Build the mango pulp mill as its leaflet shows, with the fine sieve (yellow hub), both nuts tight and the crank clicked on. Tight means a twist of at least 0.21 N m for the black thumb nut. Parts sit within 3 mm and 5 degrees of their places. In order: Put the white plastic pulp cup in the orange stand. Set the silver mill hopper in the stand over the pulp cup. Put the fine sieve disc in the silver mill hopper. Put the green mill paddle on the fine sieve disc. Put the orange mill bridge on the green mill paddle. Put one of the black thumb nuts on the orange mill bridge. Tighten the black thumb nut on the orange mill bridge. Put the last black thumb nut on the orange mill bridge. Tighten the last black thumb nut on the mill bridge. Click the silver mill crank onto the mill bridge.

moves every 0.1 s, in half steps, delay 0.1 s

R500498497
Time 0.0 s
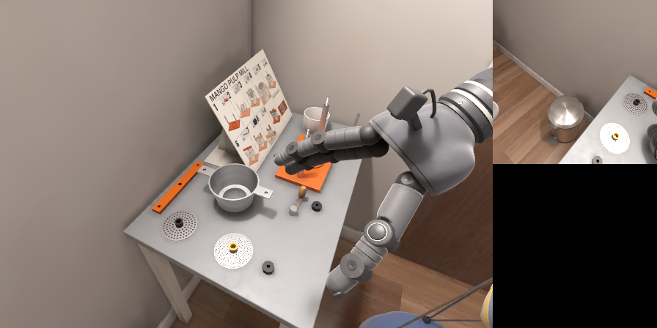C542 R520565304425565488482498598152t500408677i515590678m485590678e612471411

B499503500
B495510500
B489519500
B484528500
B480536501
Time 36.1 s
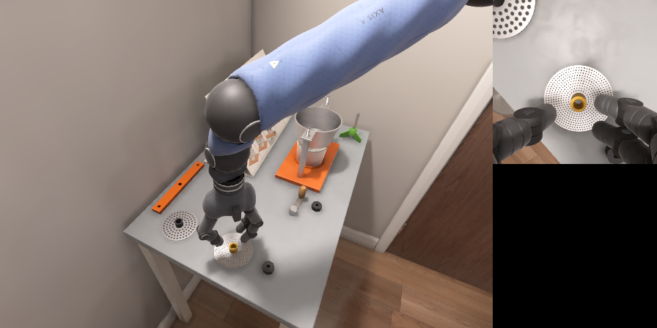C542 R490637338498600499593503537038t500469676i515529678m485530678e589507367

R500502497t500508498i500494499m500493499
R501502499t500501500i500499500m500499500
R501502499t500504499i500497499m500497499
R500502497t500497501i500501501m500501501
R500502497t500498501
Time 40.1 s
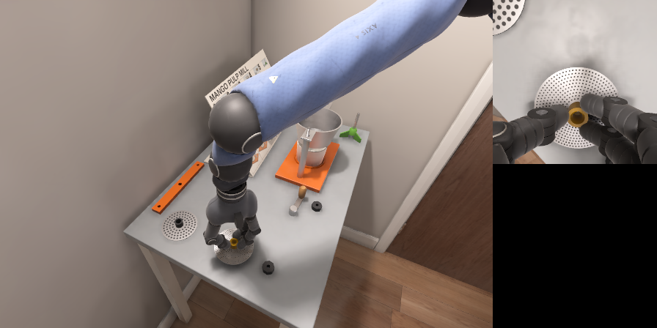C542 R491638338496600500593504537010t500483677i515515678m485516679e591507368

R521402522508498514500i500496499m500493498
R530404532512498519500t500508496i500495498m500492497
R539412543516498523500t500508497
R544418549518496524500i500494498m500491497
R547424555519496523500e607458520
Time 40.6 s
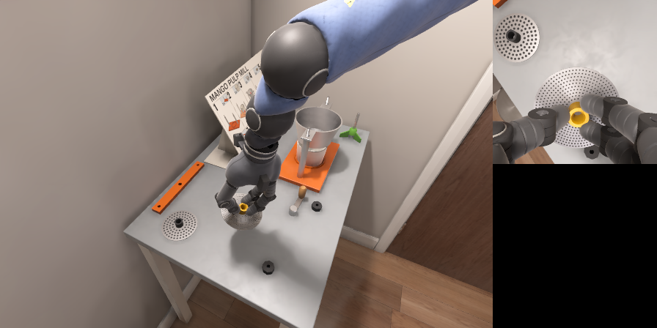C542 R499614349477597512590516541010t500483676i515515678m485516679e615492373

R549428558521498519500
R551432562517498512500
R552438566514498506500
R553444571511498500500
R555448572507496496500e574482502
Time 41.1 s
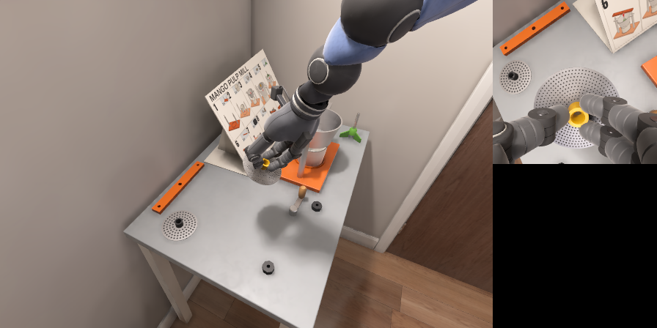C542 R514597368467591525587519546009t500483676i515514678m485515679e640484376

R556450574506496494500e571482499
R558454575507498493500e566488500
R558460578503498489500e558494500
R557462581498498486500e545494498
R556466582491498481500e533496499
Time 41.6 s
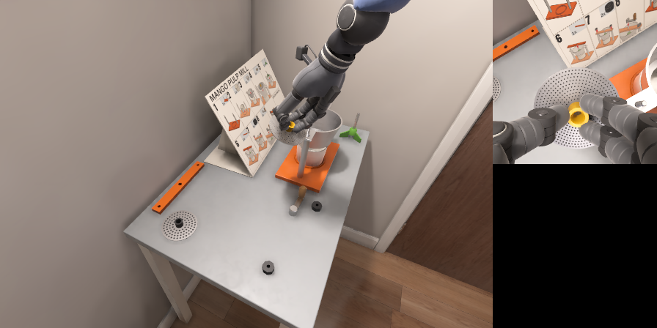C542 R530586390474593526586511549009t500483676i515514678m485515679e658480375

R557472583485498478500e516498499
R559480585481496477500
R560488586478496477500
R560504586478496480500
R556520582481498483500e467514509
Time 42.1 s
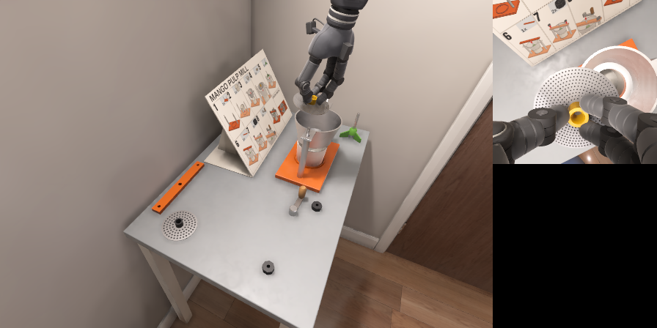C542 R547582413491599506586505551009t500483676i515514678m485515679e659481375

R542544562488498487500
R527560537492498491500
R515562516
R504546504
R499522496
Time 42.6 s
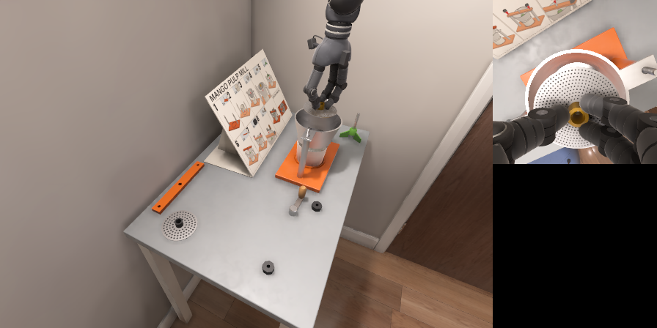C542 R554596423497600498585503552009t500483676i515514678m485515679e655486379

hold
R499496496
hold
R500502497
R500516494
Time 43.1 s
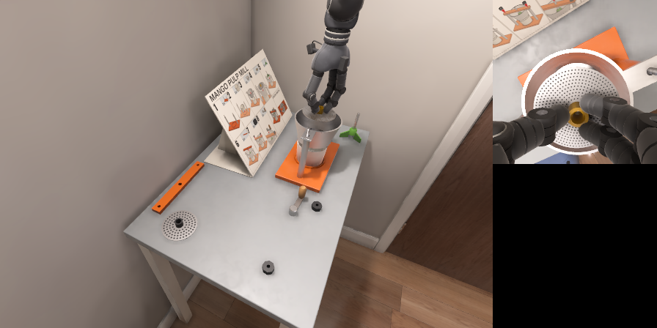C542 R554598423497600498585503552009t500483676i515514678m485515679e655488379

R500532492
R500542494
R499544496
R499544496
R499544496
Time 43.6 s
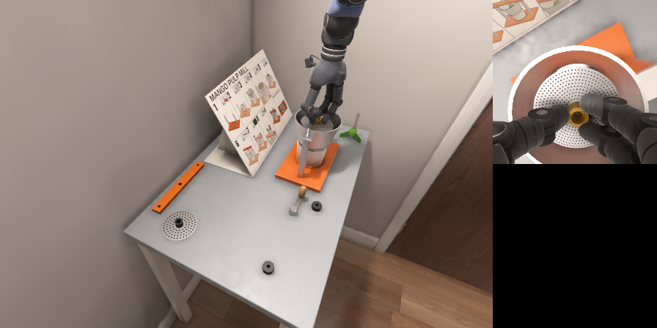C542 R554610422498600498585503552009t500483676i515514678m485515679e655494382

R500542497e493524510
R500538497
R500526497
R500514497
R500504497
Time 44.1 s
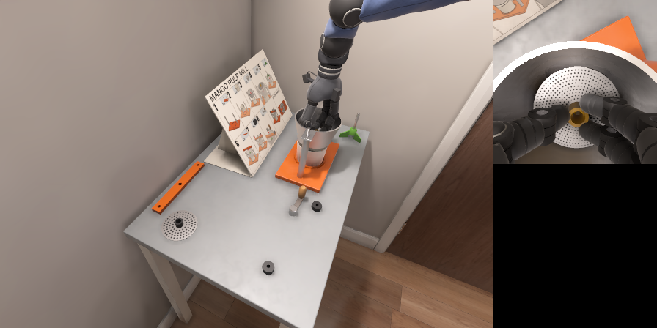C542 R554619422498600498585503552009t500483676i515514678m485515679e654499384

hold
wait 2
Rt500506498i500496499m500494498
Rt500502499i500499499m500498499
Rt500499500i500501500m500501500
Rt500498500i500502500m500502500
